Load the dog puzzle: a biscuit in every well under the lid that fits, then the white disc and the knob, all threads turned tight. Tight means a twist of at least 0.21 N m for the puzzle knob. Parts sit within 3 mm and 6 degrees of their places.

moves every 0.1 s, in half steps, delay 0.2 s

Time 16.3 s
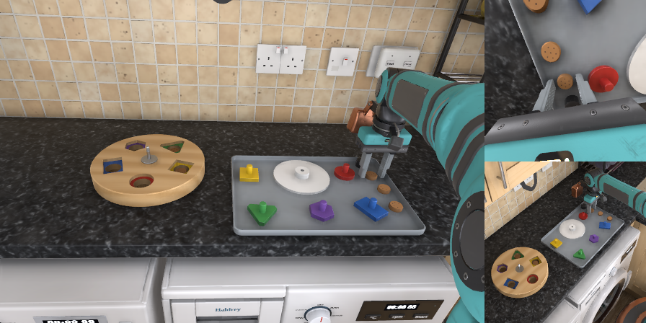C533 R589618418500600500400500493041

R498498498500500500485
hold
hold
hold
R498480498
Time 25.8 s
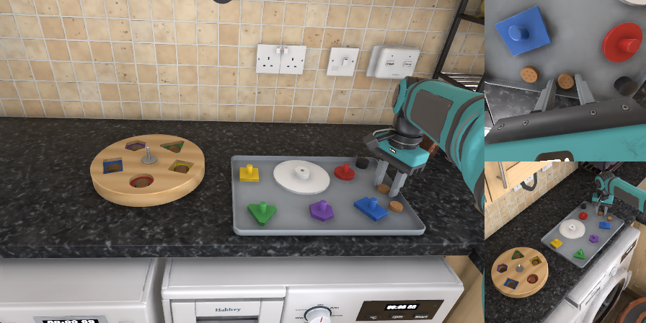C533 R593618404500600500453500588037

hold
hold
R500496498500500500488
hold
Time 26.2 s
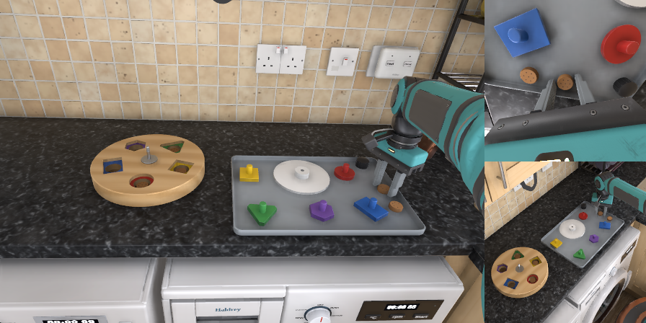C533 R592618404500600500453500588037

hold
R498498498
R498492498
R496466498
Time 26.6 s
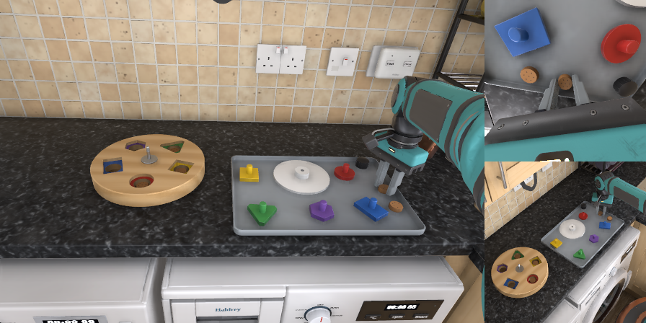C533 R593618404500600500453500588026

R486436500
R451426506500498500500
R412436513500496500500
R381456520500494500500
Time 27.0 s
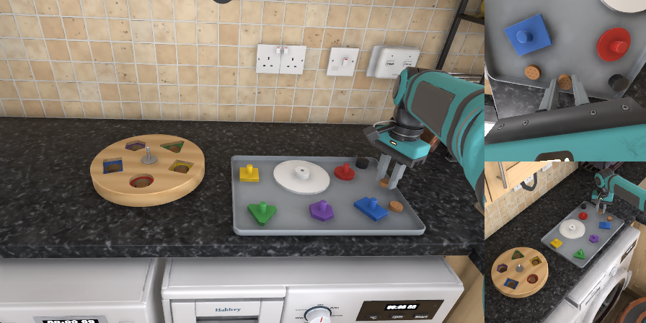C533 R590610405500600500453500588026

R368470522500494500500
R364478524500492500500
R364484524500492500500
R362488523500492500500
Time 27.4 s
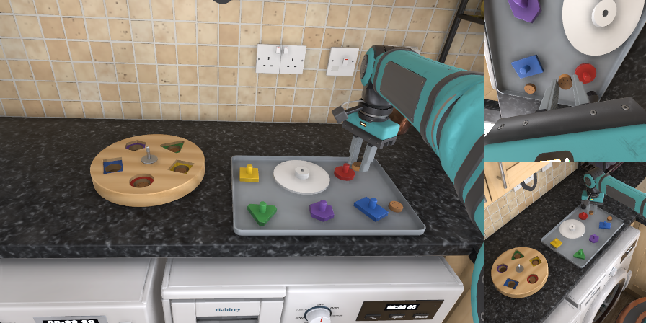C533 R568604409500600500450500586026

R362492523500492502500
R362492523500492502500
R364494524500492502500
R364496524502492502500
